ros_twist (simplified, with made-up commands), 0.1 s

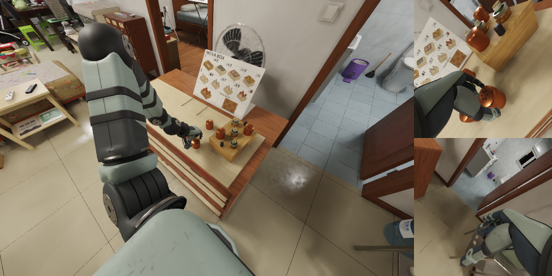R 345 -459 288, 1 -1 -100, 100 -4 1, 81, tips 13 -10 103, 18 89 104, 3 90 105, -11 90 102. L 378 382 50, 0 0 -100, -100 5 0, 37, tips 13 -6 104, 12 -73 105, 6 -37 62, -8 -34 55. Base. Head 43 52. Camera 108 52 617, 45 42 -79, 68 -73 0

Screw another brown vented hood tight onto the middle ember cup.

right_twist: {linear: {x: 0.000, y: 0.000, z: 0.000}, angular: {x: 0.00, y: 0.00, z: 0.00}}
right_gripper: {position: 0.081}
right_thumb: {thumb_x: 0.000, thumb_y: 0.000, thumb_z: 0.000}
right_index: {index_x: 0.000, index_y: 0.000, index_z: 0.000}
right_middle: {middle_x: 0.000, middle_y: 0.000, middle_z: 0.000}
right_ring: {ring_x: 0.000, ring_y: 0.000, ring_z: 0.000}
left_twist: {linear: {x: 0.000, y: 0.000, z: 0.000}, angular: {x: 0.00, y: 0.00, z: 0.00}}
left_gripper: {position: 0.035}
left_thumb: {thumb_x: -0.008, thumb_y: -0.021, thumb_z: 0.000}
left_index: {index_x: 0.002, index_y: 0.022, index_z: 0.001}
left_middle: {middle_x: 0.000, middle_y: 0.000, middle_z: 0.000}
left_ring: {ring_x: 0.000, ring_y: 0.000, ring_z: 0.000}
cmd_vel: {linear: {x: 0.000, y: 0.000}, angular: {z: 0.00}}
head: {pan: 0.00, tilt: 0.00}
